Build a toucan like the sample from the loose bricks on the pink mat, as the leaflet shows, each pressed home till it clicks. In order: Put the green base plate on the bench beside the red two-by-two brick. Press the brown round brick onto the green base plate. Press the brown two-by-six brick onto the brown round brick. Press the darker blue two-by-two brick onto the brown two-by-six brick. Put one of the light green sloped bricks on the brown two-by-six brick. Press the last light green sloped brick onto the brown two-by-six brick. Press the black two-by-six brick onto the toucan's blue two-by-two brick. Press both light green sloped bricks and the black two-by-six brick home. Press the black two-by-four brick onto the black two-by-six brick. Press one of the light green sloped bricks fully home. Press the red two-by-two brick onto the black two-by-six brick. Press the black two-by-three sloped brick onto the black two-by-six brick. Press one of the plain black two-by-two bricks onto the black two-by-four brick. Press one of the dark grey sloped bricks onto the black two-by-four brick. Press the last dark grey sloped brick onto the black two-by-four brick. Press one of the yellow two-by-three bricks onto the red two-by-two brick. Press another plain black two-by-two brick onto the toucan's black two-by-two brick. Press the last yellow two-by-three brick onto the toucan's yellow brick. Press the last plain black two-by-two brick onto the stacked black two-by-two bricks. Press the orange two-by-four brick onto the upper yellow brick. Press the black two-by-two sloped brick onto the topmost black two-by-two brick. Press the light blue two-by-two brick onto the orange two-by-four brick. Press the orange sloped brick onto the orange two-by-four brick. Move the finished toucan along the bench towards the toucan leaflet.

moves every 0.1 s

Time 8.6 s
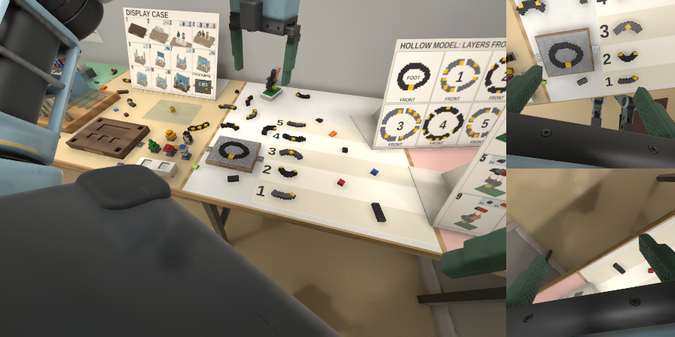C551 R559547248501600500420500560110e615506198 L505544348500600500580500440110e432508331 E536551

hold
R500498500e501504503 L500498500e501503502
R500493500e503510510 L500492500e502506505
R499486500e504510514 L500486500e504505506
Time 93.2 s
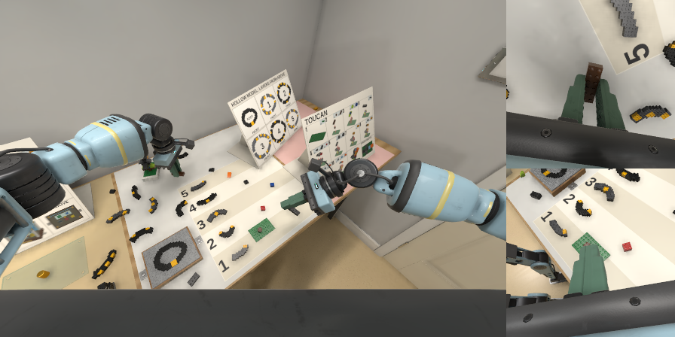C548 R522617316422563495493500600000e625569272 L426635363500600500488500401014e399562293 E500548

R505548498500482501500 L516457489500510500500e488477498
R499546496500486501500 L529468480499510500500e491482498
R492535496501492501500 L538480475499511500500e496489499
R489523496501497500500 L541490472499511500500
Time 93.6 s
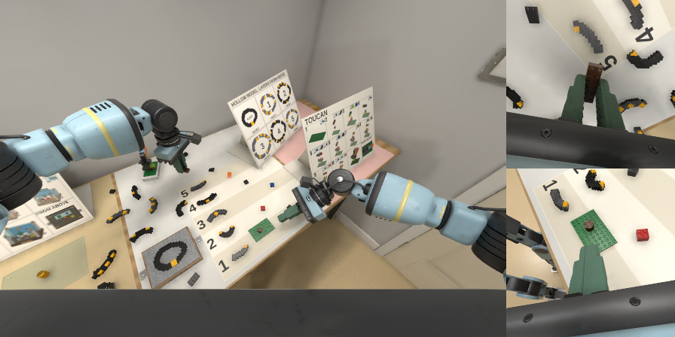C548 R522637314424561478472500596000e617580275 L439620354500600500471500404014e395555292 E500548

R493509498 L544494471499511500500
R498503499 L545499470499511499500
L544500471500511499500
L544500471500511500500e513500507
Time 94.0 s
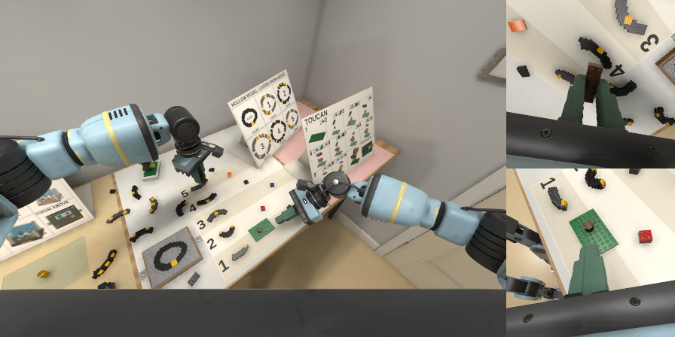C548 R521638314424561478472500596000e615581275 L459619342500600500455500411014e397555294 E500548

L544500471500511500500e517499509
L544500471499511500500e520501509
L544500471499511500500e523502510
L544501471500511500500e525502510
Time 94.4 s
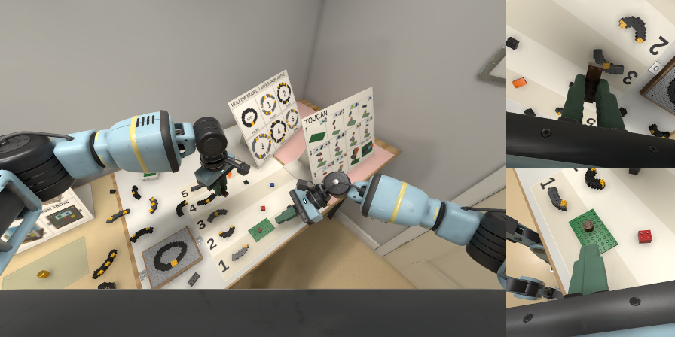C548 R521638314424562478472500596000e615581275 L478619329500600500441500419014e406555298 E500548

L544501471500511500500
L544501471500511499500
L543506471500511499500
L541511472500512500500
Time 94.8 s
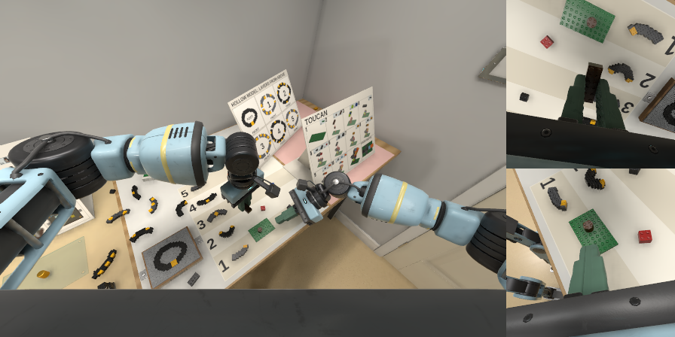C548 R521638314424562478472500596000e615581275 L496621316500600500428500430014e419557301 E500548

L536522476500511500500
L529531481500510500500
L516532489500509499500e517514499
L505525497500506499500
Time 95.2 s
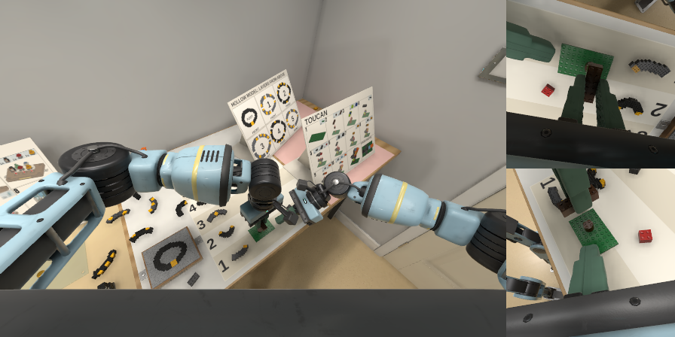C548 R521638314424562478472500596000e615581275 L506632309500600500420500441014e431564302 E500548

L500514500500503500500
hold
hold
hold
hold
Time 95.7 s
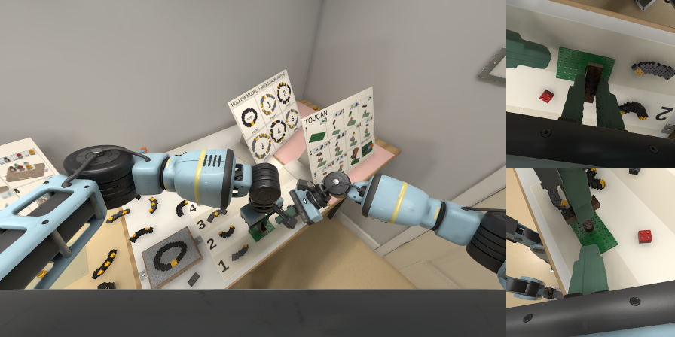C548 R521638314424562478472500596000e615581275 L507635309500600500418500443014e431565302 E500548

R494507500 L499505501
R489513500 L499510500
R489515499 L499513500
R493512499 L500513500
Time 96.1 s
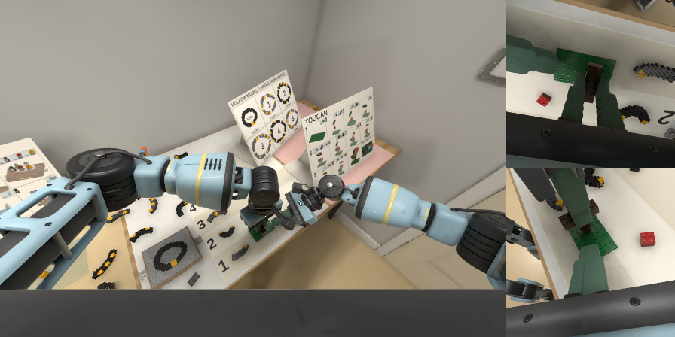C548 R517642314424562478472500596000e612584276 L506639309500600500418500443014e431567301 E500548

R496511499 L500512500
R498510500 L500510500
R499507500 L500506500
L500503500
